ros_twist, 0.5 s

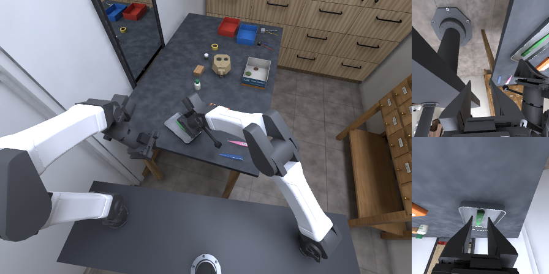R 449 127 36, 34 47 -81, -82 58 -1, 32. L 273 242 145, 1 -55 -84, 99 -9 7, 41. Camera 21 9 731, 51 7 -86, 13 -99 0

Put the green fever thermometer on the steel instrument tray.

right_twist: {linear: {x: -0.064, y: -0.067, z: 0.167}, angular: {x: 0.07, y: -0.06, z: 0.00}}
right_gripper: {position: 0.031}
left_twist: {linear: {x: 0.000, y: 0.000, z: 0.000}, angular: {x: 0.00, y: 0.00, z: 0.00}}
left_gripper: {position: 0.041}
